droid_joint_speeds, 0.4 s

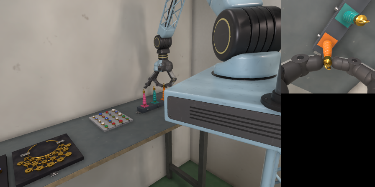R joints 47 43 13 107 -17 31 -40, 572 -386 114, 1 0 -100, 96 29 1, 11, tips 0 -20 158, 30 113 166, 0 15 160, -30 112 166. Torso joints 610. Base. Camera -55 582 457, 62 -72 -31, -77 -63 -7

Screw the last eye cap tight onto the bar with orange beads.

[-0.38, -0.02, -0.50, -0.01, 0.67, -0.02, 1.50, 0.95, 0.000, 0.000, 0.000, 0.000, 0.000, 0.000, 0.000, 0.000, 0.000, 0.000, 0.000, 0.000, 0.000, 0.000, 0.000, 0.000]
